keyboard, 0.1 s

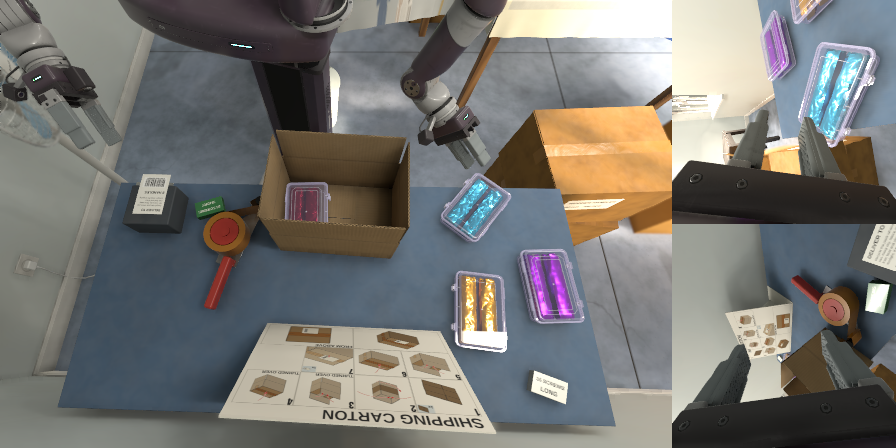R -455 501 356, 42 59 -69, -12 79 60, 81. L 308 649 391, 64 52 -57, -39 86 34, 36. Base. Camera 825, -2 94 34, 100 2 0

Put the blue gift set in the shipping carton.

L> f10
